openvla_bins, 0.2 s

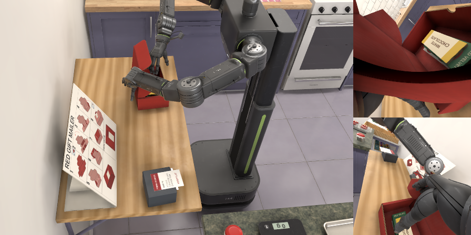R -69 -228 1605, 9 84 53, -52 50 -70, 81, tips 13 -10 103, 17 88 105, 3 89 105, -10 90 102, -24 87 86. L -219 -122 1673, -22 68 70, 17 73 -66, 81, tips 12 15 100, 18 -89 104, 3 -90 105, -11 -90 102, -24 -88 86. Base. Camera 1200, 5 -69 -72

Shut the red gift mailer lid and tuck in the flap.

128 128 128 128 128 128 255 128 128 128 128 128 128 128 128 128 128 128 128 128 130 127 131 139 113 128 128 128 255 128 128 128 128 128 128 128 128 128 128 128 128 128 128 128 128 128 128
